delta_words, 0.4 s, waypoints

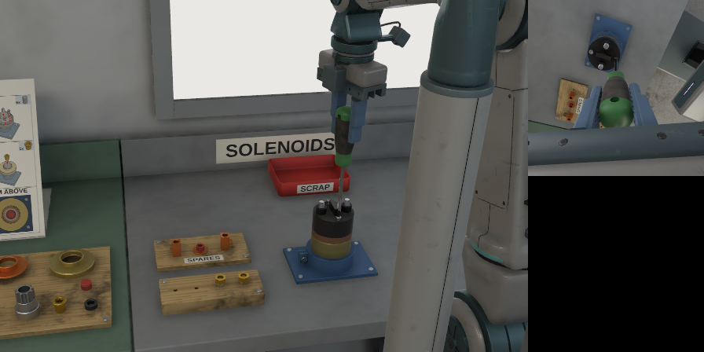R 144 451 1015, 0 100 0, 56 0 -83, 31. Base. Camera 730, 1 47 88, 100 -3 0

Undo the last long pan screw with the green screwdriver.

R down 2 ccw 54 close 10 B500500500
